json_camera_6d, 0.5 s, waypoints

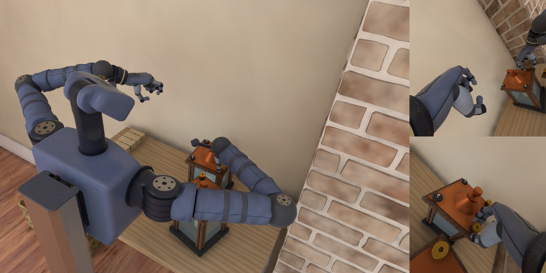R 64 120 1368, -5 77 64, 30 -60 74, 27, tips 14 26 124, 25 68 125, 6 69 125, -10 42 57, -22 41 51. L -202 -155 1352, 40 66 64, -89 46 8, 18, tips 17 -24 106, 17 -70 108, 6 -44 74, -10 -40 66, -21 -39 60. Base. Camera 1994, 7 -79 -61
{"right": {"position": [0.064, 0.120, 1.368], "rotation": [-0.952, -0.232, 0.197, 0.300, -0.600, 0.742], "gripper": 0.027, "thumb": [0.014, 0.026, 0.124], "index": [0.025, 0.068, 0.125], "middle": [0.006, 0.069, 0.125], "ring": [-0.010, 0.042, 0.057], "little": [-0.022, 0.041, 0.051]}, "left": {"position": [-0.202, -0.155, 1.352], "rotation": [0.242, 0.600, -0.763, -0.886, 0.458, 0.079], "gripper": 0.018, "thumb": [0.017, -0.024, 0.106], "index": [0.017, -0.070, 0.108], "middle": [0.006, -0.044, 0.074], "ring": [-0.010, -0.040, 0.066], "little": [-0.021, -0.039, 0.060]}, "base": [0.000, 0.000, 0.000]}

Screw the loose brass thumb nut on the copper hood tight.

{"right": {"position": [0.066, 0.120, 1.369], "rotation": [-0.886, 0.230, -0.403, -0.454, -0.610, 0.650], "gripper": 0.032, "thumb": [0.015, 0.023, 0.124], "index": [0.024, 0.070, 0.125], "middle": [0.006, 0.071, 0.125], "ring": [-0.010, 0.041, 0.064], "little": [-0.021, 0.039, 0.058]}, "left": {"position": [-0.202, -0.155, 1.352], "rotation": [0.242, 0.600, -0.763, -0.886, 0.458, 0.078], "gripper": 0.018, "thumb": [0.017, -0.023, 0.106], "index": [0.017, -0.071, 0.108], "middle": [0.007, -0.043, 0.074], "ring": [-0.010, -0.040, 0.066], "little": [-0.021, -0.039, 0.059]}, "base": [0.000, 0.000, 0.000]}
